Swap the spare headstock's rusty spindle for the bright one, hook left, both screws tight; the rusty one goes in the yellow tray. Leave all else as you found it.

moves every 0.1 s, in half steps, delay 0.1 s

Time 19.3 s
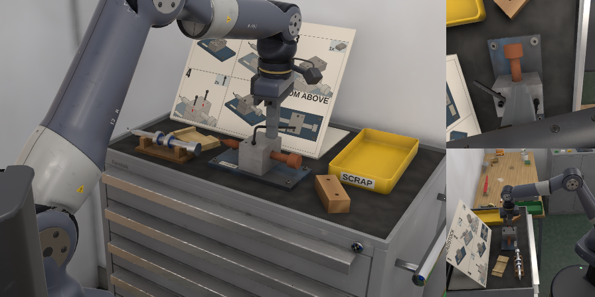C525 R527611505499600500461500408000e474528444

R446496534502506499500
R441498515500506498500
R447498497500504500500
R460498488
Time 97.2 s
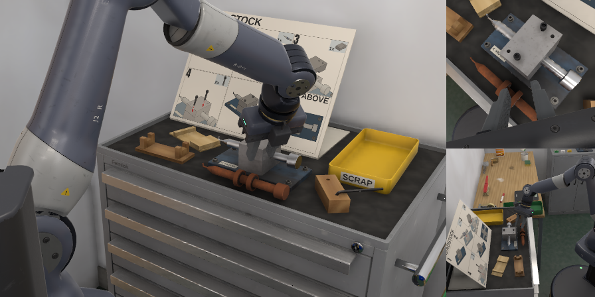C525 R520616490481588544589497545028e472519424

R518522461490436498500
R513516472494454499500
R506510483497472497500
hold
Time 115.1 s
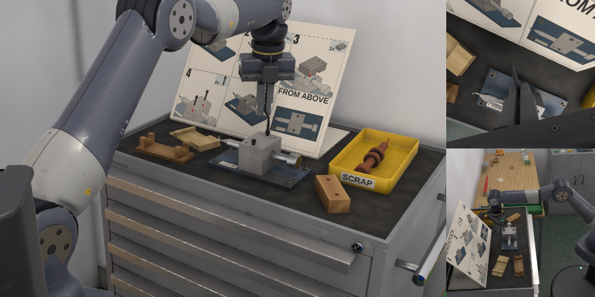C525 R525608527499600504599501514004e476539456

hold
hold
R498494500
R499478498
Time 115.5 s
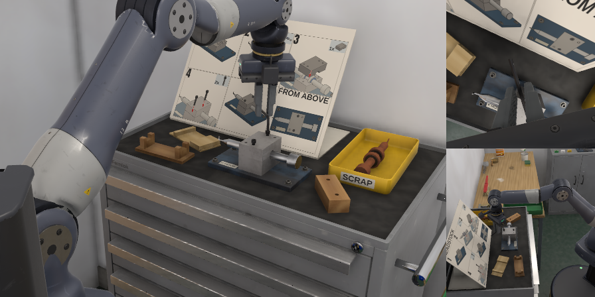C525 R525608527498600505599501514014e476539456

R497464495498500500500
R484470482494500499500
R468488470493500496500
R467508467
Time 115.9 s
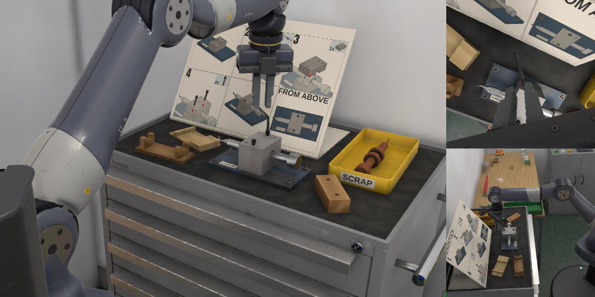C525 R523603525499600502599500514014e475537455

R474524473498500500486
R485532486
R495534497
R514520512500498500500
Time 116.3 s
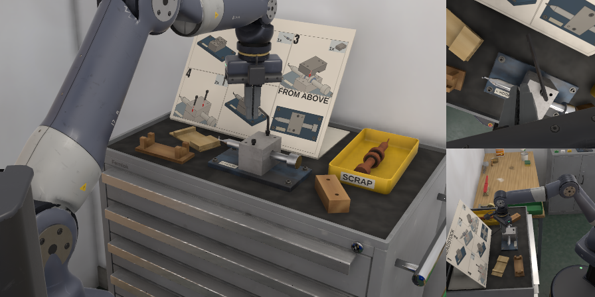C525 R518609521500600500599500514000e471532452

R532506522500496500500
R551500520500494500500
R562500507500494500500
R565498485500494500500
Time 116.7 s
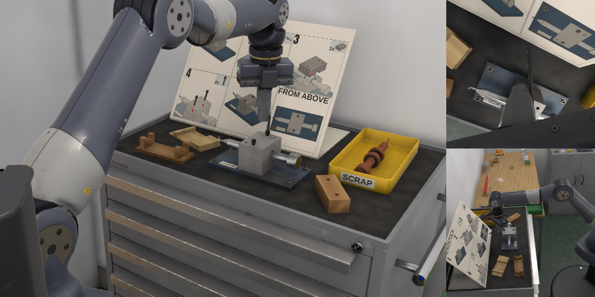C525 R528610524500600500598500518000e478541457

R556498462500492498500
R536498443500492498500
R515498431500494500500
R488498431500494500500
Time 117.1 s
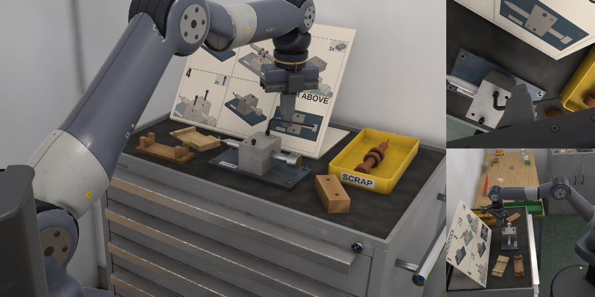C525 R536610514500600500597500523000e481538451

R463498442500494498500
R442498459500492498500
R432498482500492500500
R432500510498494501500
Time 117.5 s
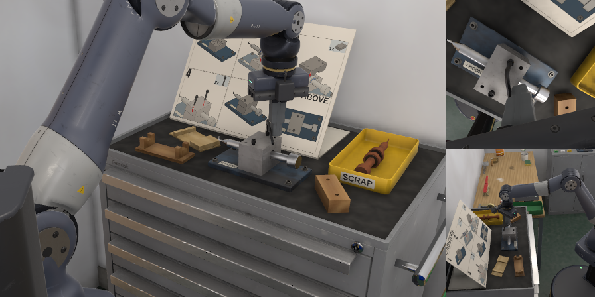C525 R525610505500600501596500529000e472527442

R441500533498494500500
R458500554500492500500
R481498563501492502500
R509498566500494502500
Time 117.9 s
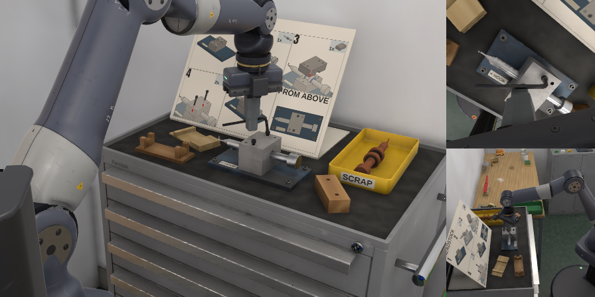C525 R517610513500600500594500533000e469527445

R533498559500494500500
R552500539500492500500
R566500518502492500500
R568498490502494499500
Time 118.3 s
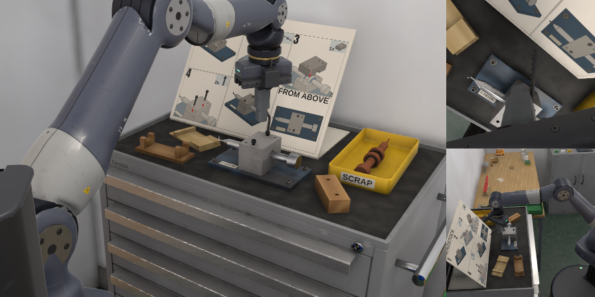C525 R527610525499600500592501539000e477541457

R560498465500494498500
R542498444500492498500
R520500433500492498500
R492498430500494500500
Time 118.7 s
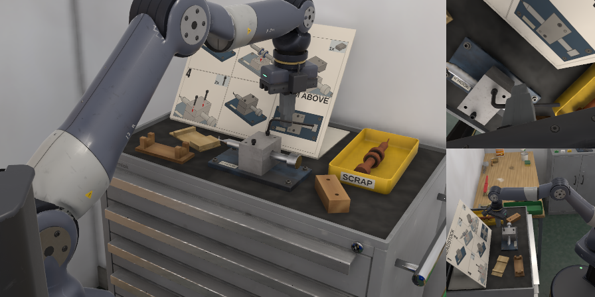C525 R537610514500600501590500544000e481538451

R468498439500494500500
R447498456500494500500
R434498476498492500500
R431498504498492500500
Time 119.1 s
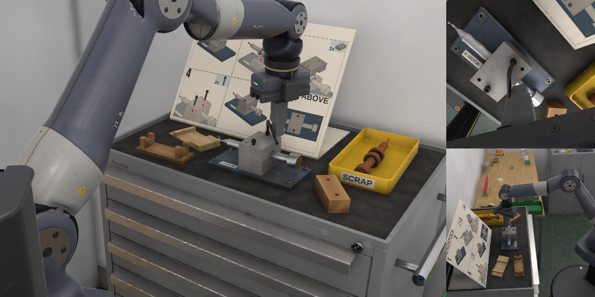C525 R526610505500600500588500548000e473527443

R437498530500494500500
R453500550500494500500
R475500562500492500500
R505500565500492500500
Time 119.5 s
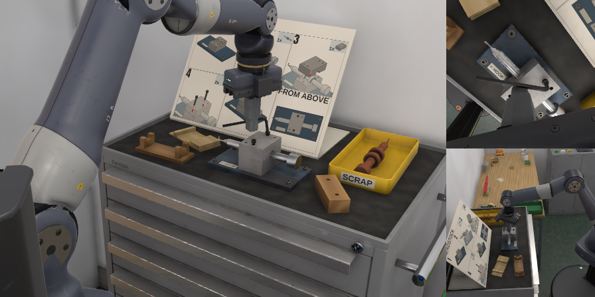C525 R517610513500600500585500552000e469527445

R529498560500494500500
R549498543502494500500
R562498523502492500500
R567498496500492500500
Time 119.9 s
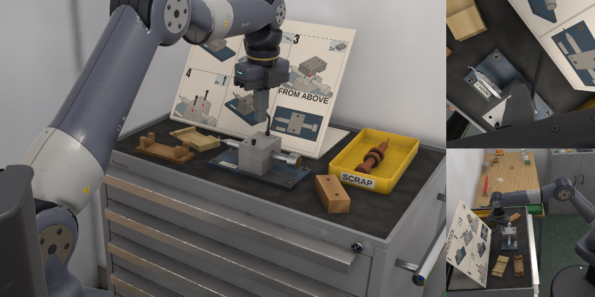C525 R526610525500600500582500557000e477540456

R562500472500492500500
R546500454500494498500
R528498445500494498500
R508498449
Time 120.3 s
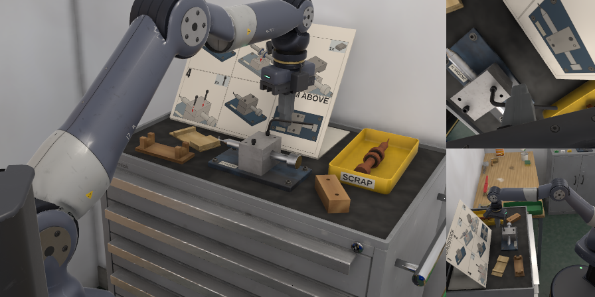C525 R537610516500600500579500561000e481540452

R497498460500498500500
R495498478500498500500
hold
hold
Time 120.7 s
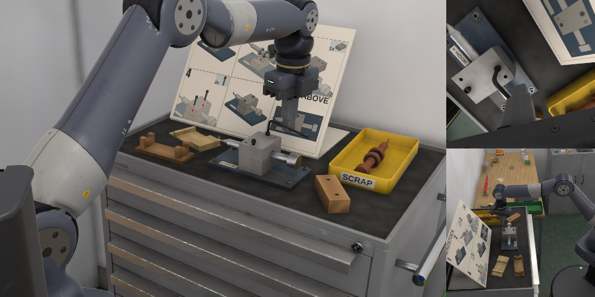C525 R536610511500600500578500563000e480536449

hold
hold
hold
R486498482500498500500
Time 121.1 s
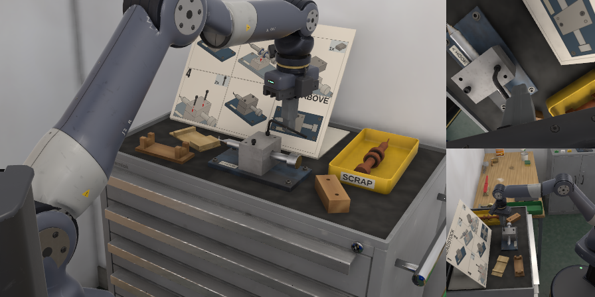C525 R536610511500600500578500562000e480536449

R473500467500496500500
R455498464500494498500
R438498475500494500500
R430498500500492500500
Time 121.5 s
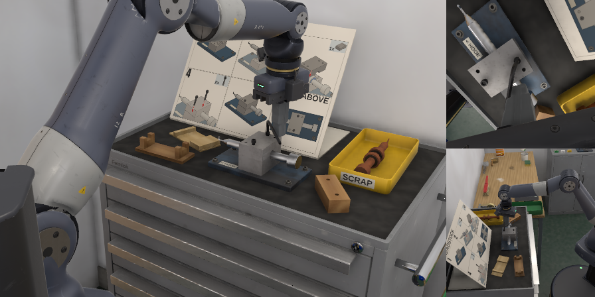C525 R529611505500600500576499565000e476530444

R433500523500492500500
R450500545500494500500
R471498559500494502500
R496498567500492502500
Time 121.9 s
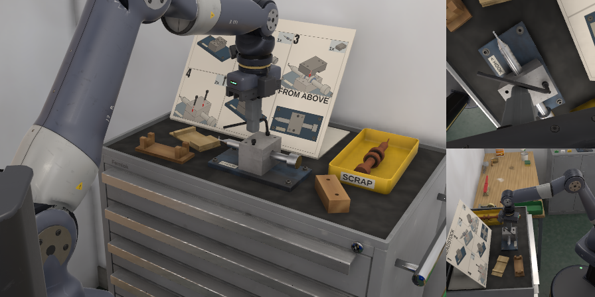C525 R517610512500600500573499569000e469527445

R522498563500492500500
R546500546500494500500
R561500529500494500500
R567500502502492500500
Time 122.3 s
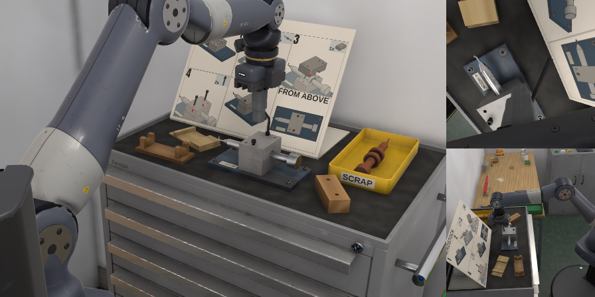C525 R524610524500600500569500573000e474537455

R563498476502492499500
R551498451500494498500
R530498437500494498500
R504498431500492498500
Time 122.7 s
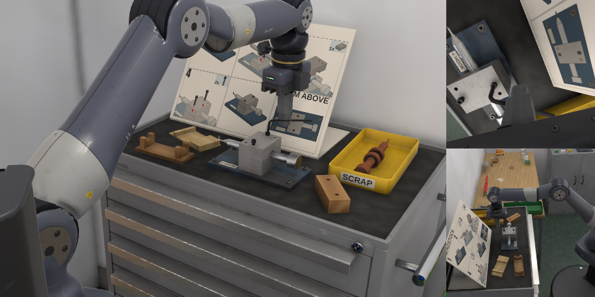C525 R536611518500600500565500576000e481541455

R479498435500492500500
R455498448500494500500
R439498465500494500500
R430498491498492500500
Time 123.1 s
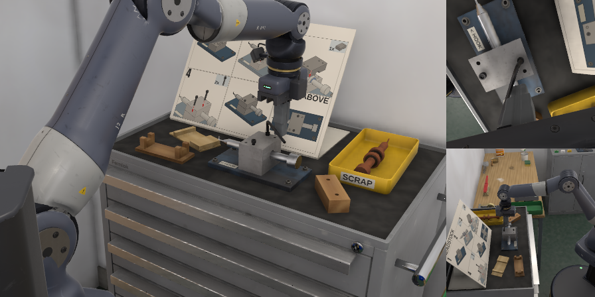C525 R530611506500600501561499580000e476531445

R434498519498492500500
R446500543500494500500
R464500557500494500500
R490500566500492502500
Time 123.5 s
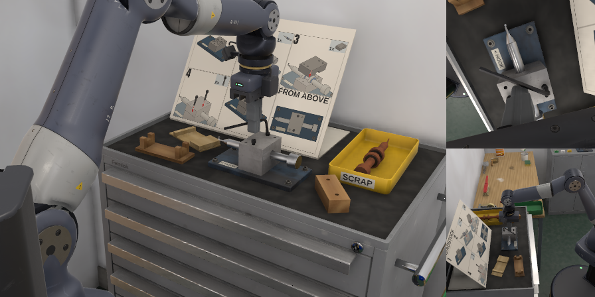C525 R517611513501600500556499583000e469528446

R517498566500492502500
R543498552500494500500
R558500533502494499500
R565500505502492500500
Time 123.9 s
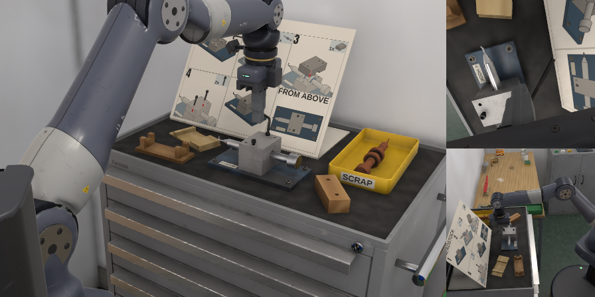C525 R525611524500600500551500586000e476539456

R566498481500492500500
R553498459500494498500
R535498441500494498500
R508498432500494498500
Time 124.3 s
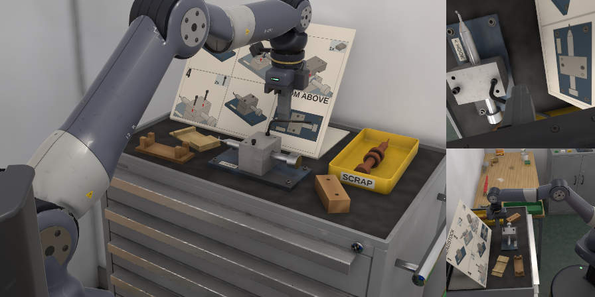C525 R536611519500600500547500588000e481542455

R485498433500494500500
R460498445
R441498461
R433498488
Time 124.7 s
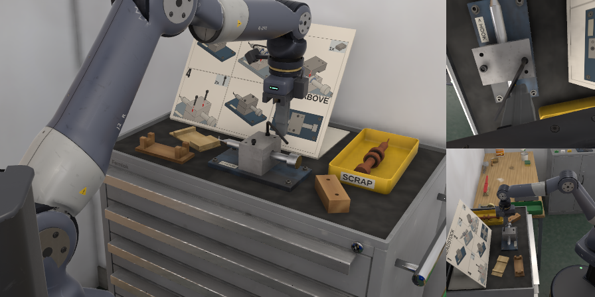C525 R531611506500600501544500590000e477531445

R432498510
R443500533
R458500545
R479500544
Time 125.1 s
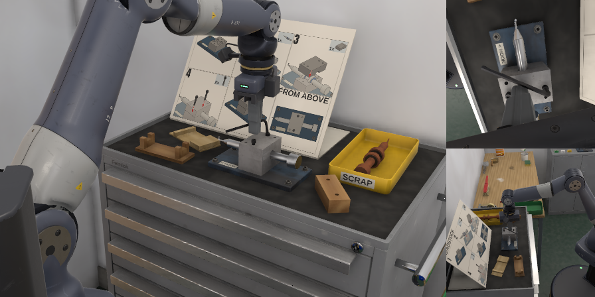C525 R517611511500600500544500590000e469527445

R492498535
hold
R499492498
R498468491
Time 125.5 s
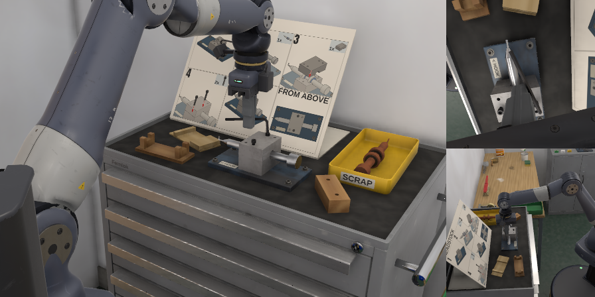C525 R516610516500600500544500590000e469529448

R499448496
R497462512
R496486524500500500522
R494502523
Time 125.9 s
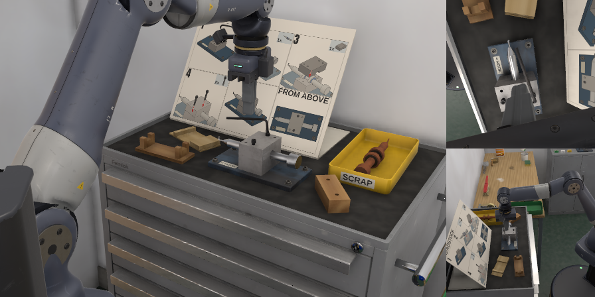C525 R516603518500600500544500590004e469529449

R496504516
R498502508
hold
hold
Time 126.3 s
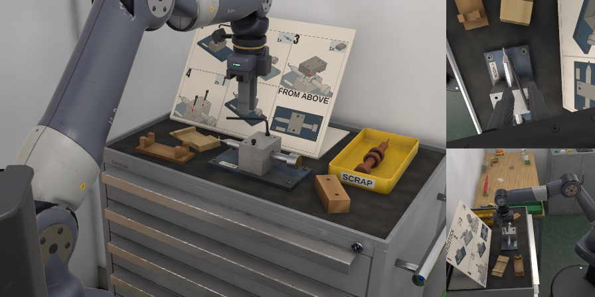C525 R515604520500600500544500590022e469531450

R495506497496496491500
R492514498492494482500
R492520498494494482500
R497522497495496486500
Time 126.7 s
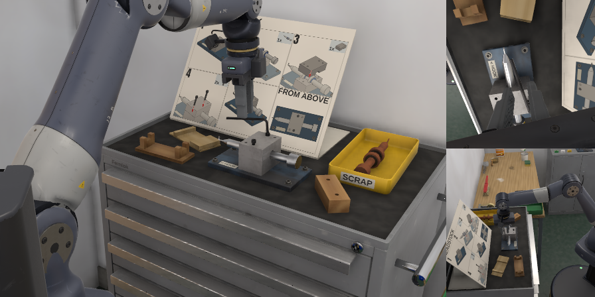C525 R514607520510599496541500591022e466530451

R499520498
R500516498499500498478
R502510499
R500502498
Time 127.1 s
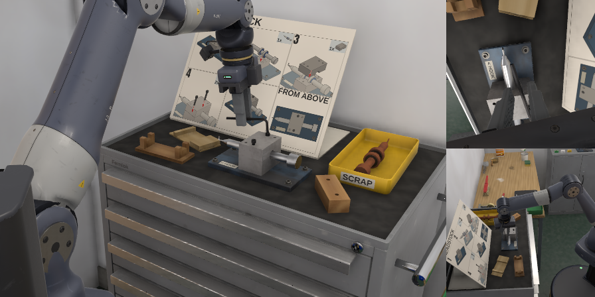C525 R514610520513599494540500592018e465530452

hold
hold
hold
R500498498501504502500
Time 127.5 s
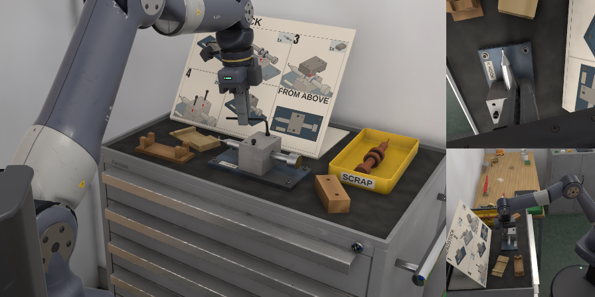C525 R514610520513599494540500592004e466530452

R505494505506518510500
R510490511510538517500
R517492516512556517500
R522494520509570513500
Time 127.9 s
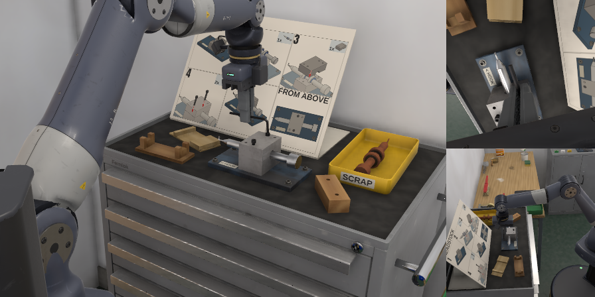C525 R516609523502600499562499578004e470533453

R526498519504576507500
R529500517501578502500
R532500512500580500500
R533500508502578500500
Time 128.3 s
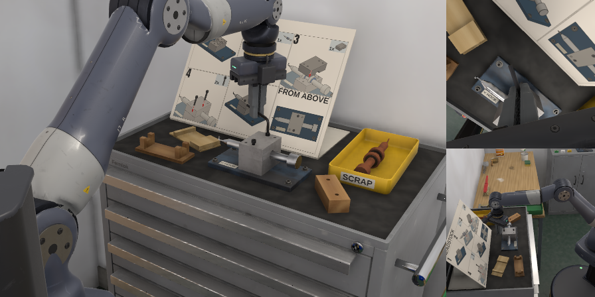C525 R522609526500600500593500537004e474538456

R533500502501578502500
R533500498501578502500
R533500492500578500500
R532500487500578500500
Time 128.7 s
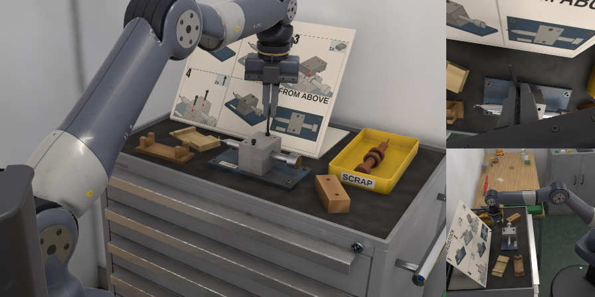C525 R529609527499600500598501479004e478543459

R529500484502572500500
R525500481502564500500
R521500480500560500500
R520500478500560500500
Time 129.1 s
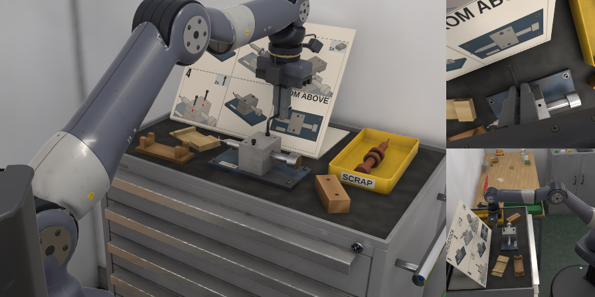C525 R534609525499600501575501434004e481545458

R516498475500560500500
R515498473500560500500
R513500472498560500500
R511500470498560500500
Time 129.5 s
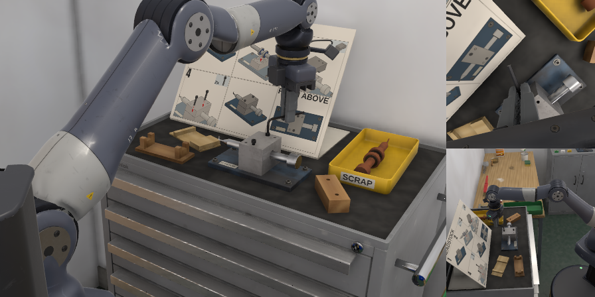C525 R537609521500600501542501409005e483543456

R508500467500562502500
R506500466500562502500
R502500466498562501500
R498500465498562501500
